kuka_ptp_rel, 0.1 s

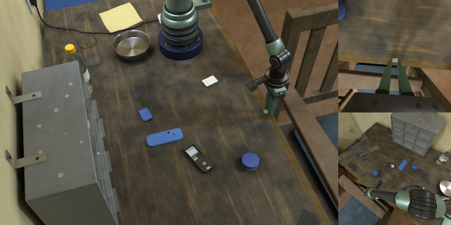R joints -24 44 93 43 -66, 419 189 29, 0 0 -100, -100 0 0, 15. Camera 1117 -263 1067, -60 10 -79, 25 97 -7

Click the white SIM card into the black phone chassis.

PTP_REL {A1 0.36, A2 -0.97, A3 0.26, A4 0.68, A5 1.64}
GRIP(14.7)
